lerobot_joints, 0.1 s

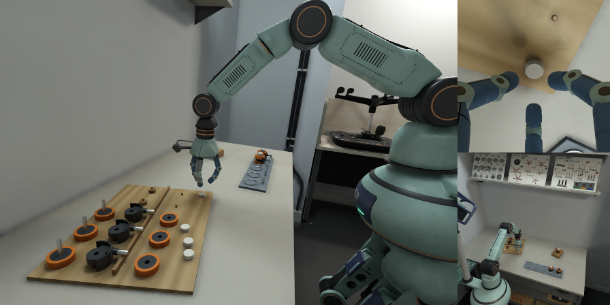R joints -4 54 78 -1 43 91, 587 45 74, 0 0 -100, 6 -100 0, 35, tips 0 -26 147, 22 12 146, -22 13 146. Torso joints 307. Base. Camera 340 711 391, 23 -93 -29, -96 -26 9
{"j1.pos": -4.3, "j2.pos": 53.8, "j3.pos": 78.0, "j4.pos": -0.6, "j5.pos": 43.0, "j6.pos": 91.0, "grip.pos": 24, "thumb_x.pos": 0.0, "thumb_y.pos": -25.7, "thumb_z.pos": 146.7, "index_x.pos": 21.8, "index_y.pos": 12.4, "index_z.pos": 146.5, "middle_x.pos": -21.9, "middle_y.pos": 12.6, "middle_z.pos": 146.4, "t1.pos": 306.6, "forward.pos": 0.0, "left.pos": 0.0, "turn_left.pos": 0.0}

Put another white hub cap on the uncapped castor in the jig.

{"j1.pos": -4.2, "j2.pos": 56.4, "j3.pos": 77.2, "j4.pos": -0.6, "j5.pos": 41.2, "j6.pos": 90.9, "grip.pos": 24, "thumb_x.pos": 0.0, "thumb_y.pos": -25.8, "thumb_z.pos": 146.7, "index_x.pos": 21.8, "index_y.pos": 12.5, "index_z.pos": 146.4, "middle_x.pos": -22.0, "middle_y.pos": 12.3, "middle_z.pos": 146.4, "t1.pos": 306.5, "forward.pos": 0.1, "left.pos": 0.0, "turn_left.pos": 0.0}
